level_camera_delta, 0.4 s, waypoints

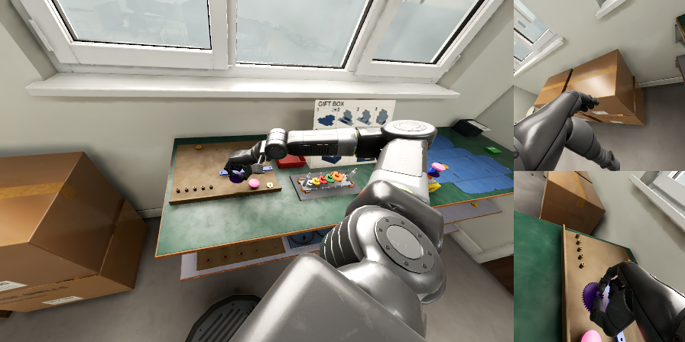R -24 496 424, -7 100 -1, -93 -6 36, 2, tips 18 34 106, 20 57 108, 6 44 65, -10 41 58, -22 41 53. L -447 312 16, 0 100 0, 71 0 -70, 96, tips 15 12 123, 21 -106 124, 4 -106 125, -13 -107 122, -28 -104 102. Base. Head -46 41. Camera 560, 8 73 68, 99 -10 0

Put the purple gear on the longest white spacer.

R602480514499502500498t501507497i500493496m500502498r500501498l500501498 L500500500500500500500
